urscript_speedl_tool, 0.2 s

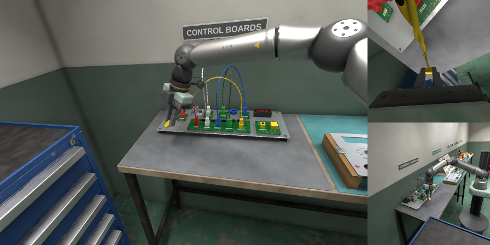R -81 322 584, -36 93 -3, 58 19 -79, 17. Base. Camera 438, -5 49 87, 100 10 0

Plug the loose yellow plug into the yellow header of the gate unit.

speedl(in_tool([0.086, 0.058, -0.085, 0.61, 0.22, -0.95]), a=5)
rq_move(255)
set_base([0.000, 0.000, 0.00])
